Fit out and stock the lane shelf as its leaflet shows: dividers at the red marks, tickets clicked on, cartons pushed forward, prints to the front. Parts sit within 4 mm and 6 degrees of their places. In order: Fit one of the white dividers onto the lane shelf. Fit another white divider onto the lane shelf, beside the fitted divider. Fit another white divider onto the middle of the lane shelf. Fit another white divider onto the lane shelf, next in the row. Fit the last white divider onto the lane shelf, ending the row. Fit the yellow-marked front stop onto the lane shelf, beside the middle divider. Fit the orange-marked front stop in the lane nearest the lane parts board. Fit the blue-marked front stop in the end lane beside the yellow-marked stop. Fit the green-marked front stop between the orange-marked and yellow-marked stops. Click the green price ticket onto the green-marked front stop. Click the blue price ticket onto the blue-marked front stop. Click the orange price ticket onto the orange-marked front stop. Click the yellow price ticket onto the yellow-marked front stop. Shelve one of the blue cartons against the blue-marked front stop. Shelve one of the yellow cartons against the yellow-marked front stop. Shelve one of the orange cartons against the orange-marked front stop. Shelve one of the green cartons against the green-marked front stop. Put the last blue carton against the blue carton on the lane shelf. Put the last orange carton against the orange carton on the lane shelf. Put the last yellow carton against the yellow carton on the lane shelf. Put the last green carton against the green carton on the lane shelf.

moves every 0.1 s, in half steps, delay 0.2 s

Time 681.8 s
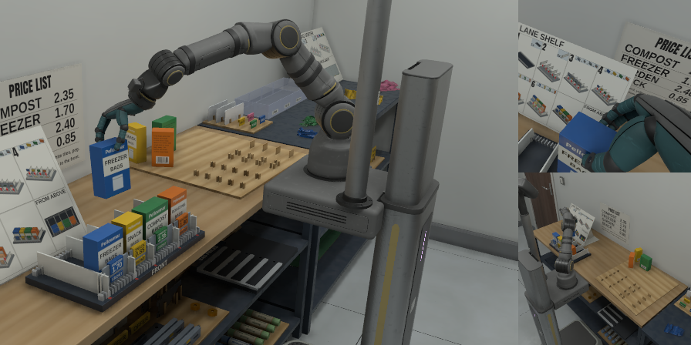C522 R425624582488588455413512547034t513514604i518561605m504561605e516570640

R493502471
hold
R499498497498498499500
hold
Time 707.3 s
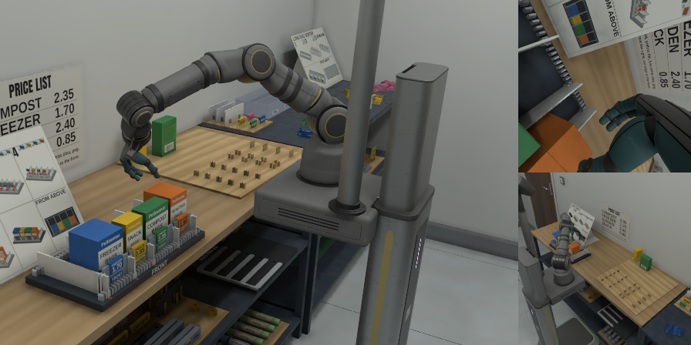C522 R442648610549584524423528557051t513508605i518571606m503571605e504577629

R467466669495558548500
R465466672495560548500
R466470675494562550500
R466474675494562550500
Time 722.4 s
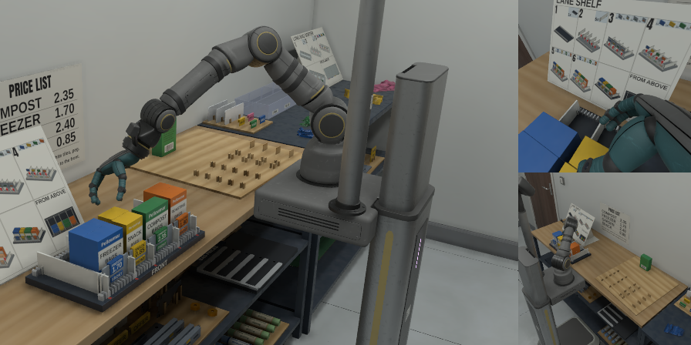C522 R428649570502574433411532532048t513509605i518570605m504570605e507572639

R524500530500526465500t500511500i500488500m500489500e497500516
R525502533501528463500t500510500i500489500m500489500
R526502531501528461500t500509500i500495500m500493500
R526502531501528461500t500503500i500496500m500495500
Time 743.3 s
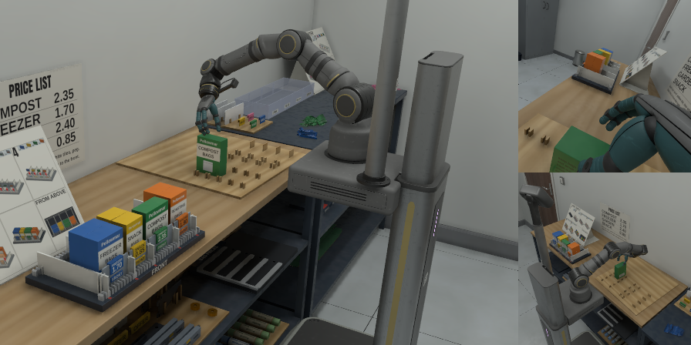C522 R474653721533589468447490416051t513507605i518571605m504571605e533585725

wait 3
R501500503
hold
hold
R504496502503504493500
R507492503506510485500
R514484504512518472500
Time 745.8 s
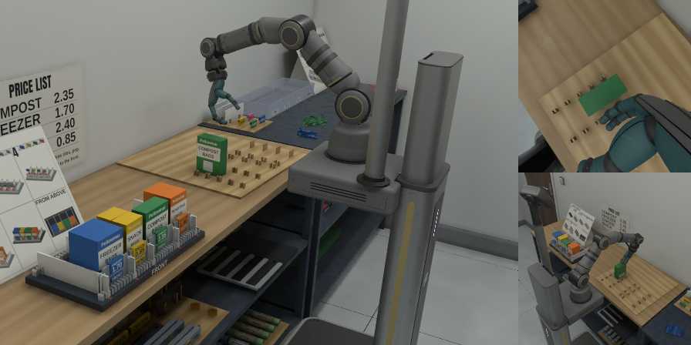C522 R488642728571556457444582514051t513507605i518571605m504572605e533572706

R508494536555564482500
R505496539558564488500
R504496541558564492500
R502498542558562497500
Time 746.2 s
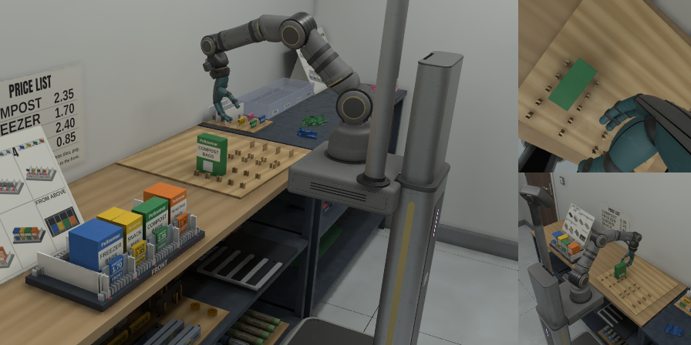C522 R489641733561562451465577553051t513507605i518571605m504572605e534570701

R501500544558562501500
R499502548560562506500
R497504549561562511500
R496506550558562516500
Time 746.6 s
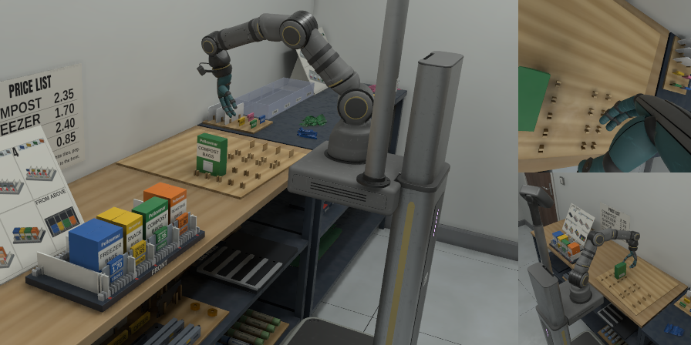C522 R489642740546575454490556582051t513507605i518571605m504572605e534569697

R494510550559560521500
R494518550559558525500
R492522549557556529500
R491526546553550529500
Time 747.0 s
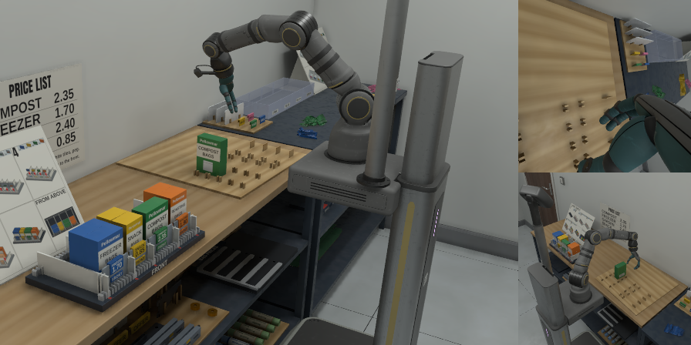C522 R487643748526591468517528594051t513507605i518571605m504572605e533569692

R491526542546544529500e478522460
R493522532538534523500
R494516524528524516500
R496508514517514512500
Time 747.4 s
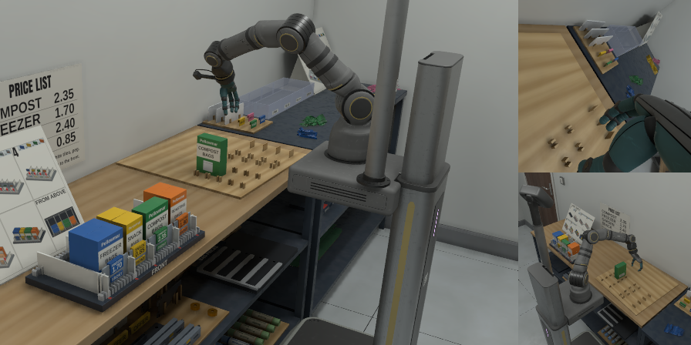C522 R485648756506599490540507592051t513507605i518571605m504572605e530572686

R499504508508508506500
hold
hold
hold
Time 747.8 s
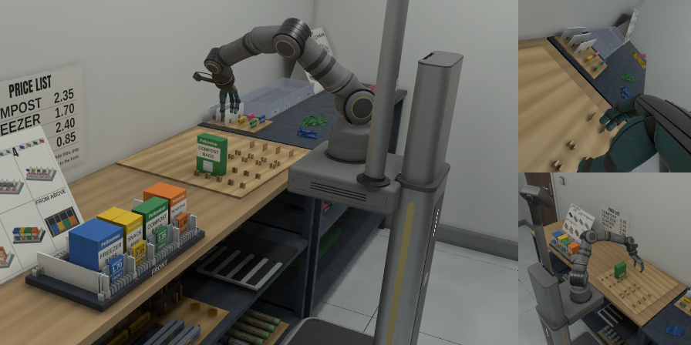C522 R485649758500600500547501588051t513507605i518571605m504572605e529574684

hold
B499504500
B497514500
B495529500
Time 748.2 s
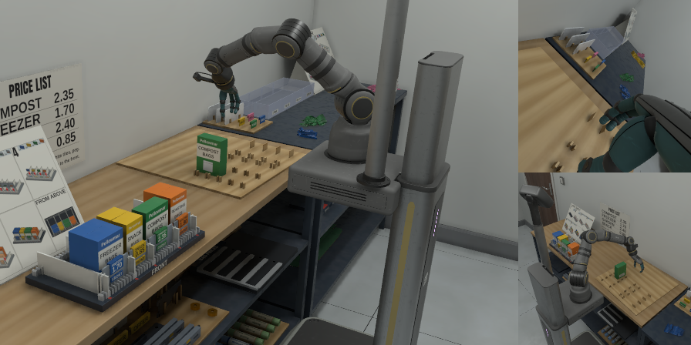C522 R485649758500600500547500588051t513507605i518571605m504572605e528574684

B492543499
B490553499
B489557499
B490555499
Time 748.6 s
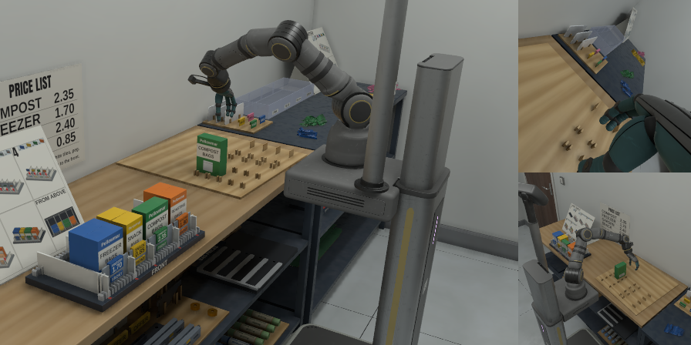C522 R480649742500600500547500588051t513507605i518571605m504572605e524574668

B491548499
B493536500
B496521500
hold
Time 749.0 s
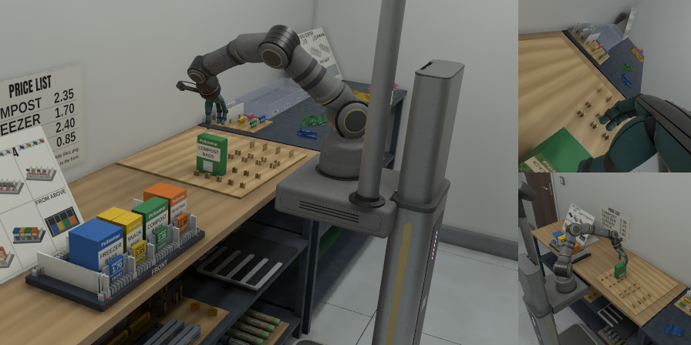C522 R475649722500600500548500588051t513507605i518571605m504572605e519574648

hold
hold
hold
R501514498500502500500
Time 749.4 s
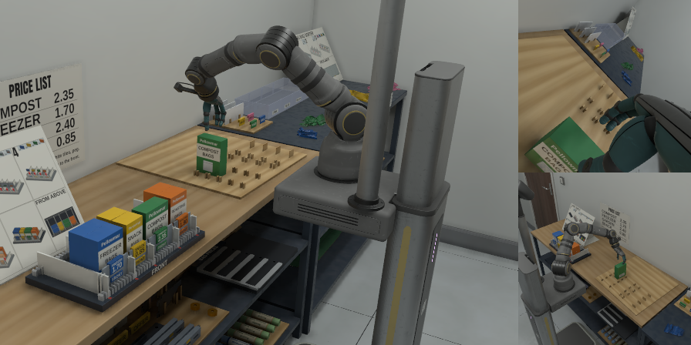C522 R475649721500600500548500588051t513507605i518571605m504572605e518574646

R502528501500504500500
R502542501
R502548501500504500500
R502550501
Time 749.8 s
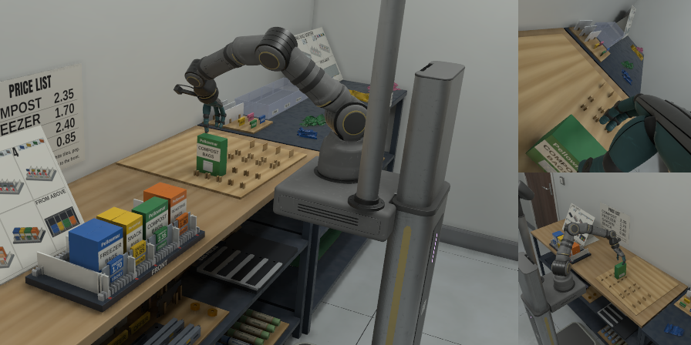C522 R475653720500600500549500587051t513507605i518571605m504572605e517575646

R500544500
R500530500
R500516500
hold
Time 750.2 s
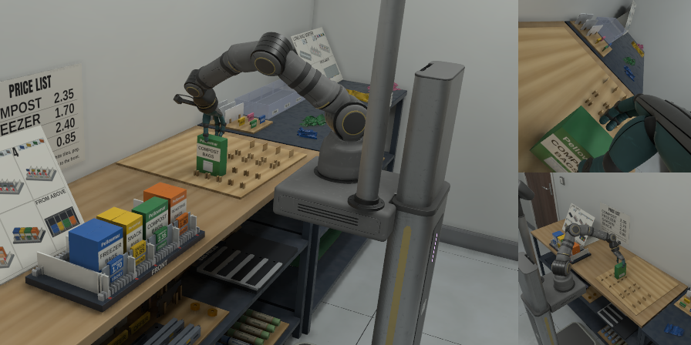C522 R475660720500600500550500587051t513507605i518571605m504572605e514578647

hold
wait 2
Rt500504500i499495500m499495500
hold
Rt500505500i500495500m500495500
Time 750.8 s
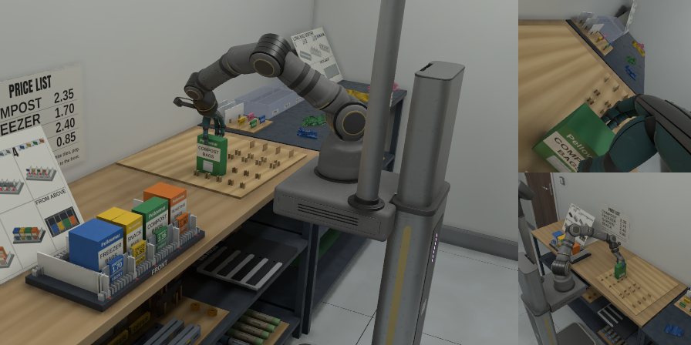C522 R475661720500600500550500587051t513507605i518571605m504571605e514579647

Rt500504500i500495500m500495500
Rt500504500i500495500m500495500
Rt500504500i500495500m500495500
Rt500499500i500499500m500497500
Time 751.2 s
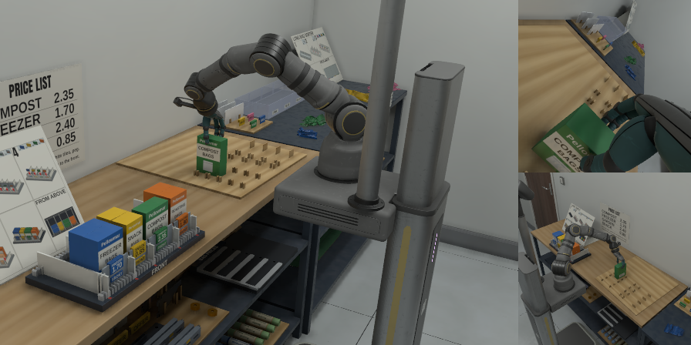C522 R475661720500600500550500587040t513513605i518565605m503565605e514579647

Rt500508498i500495499m500498499
Rt501518496i500490498m500496498
Rt502525494i500486497m500493498
R501490503t502522495
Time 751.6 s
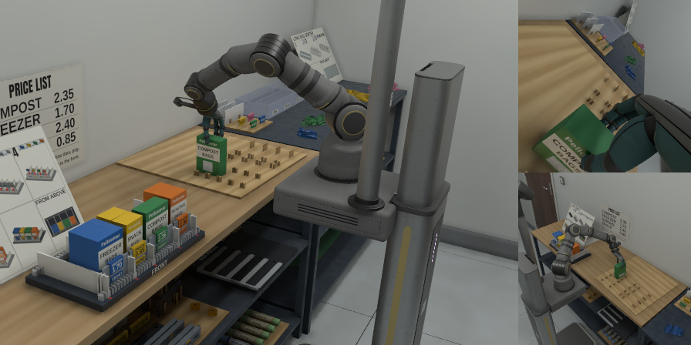C522 R475661720500600500550500587036t513514604i518562605m503563605e514579647

R501474503t502523494i499484496m500491498
R494450493501496498500
R482426477499490497500
R464410456499480497500
